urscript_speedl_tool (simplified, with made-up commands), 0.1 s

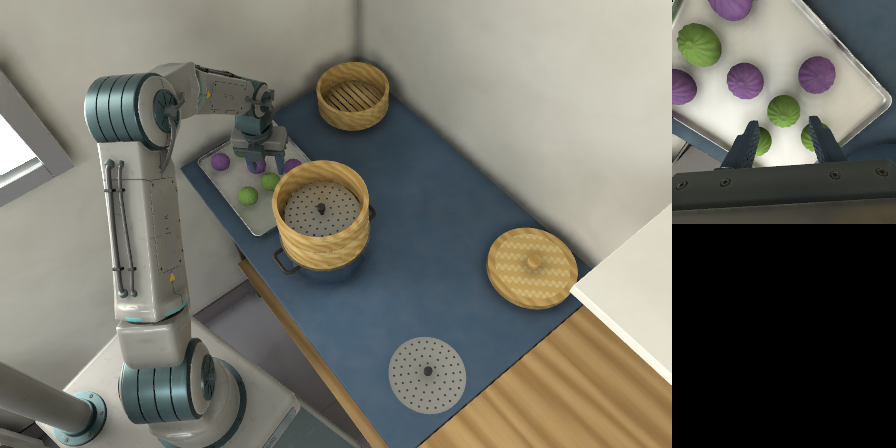R -210 972 732, 0 100 0, 99 0 -13, 54. Camera 1042, -5 86 51, 100 5 0

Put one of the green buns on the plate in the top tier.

speedl(in_tool([0.001, 0.001, 0.032, 0.00, 0.00, 0.00]), a=5)
rq_move(130)
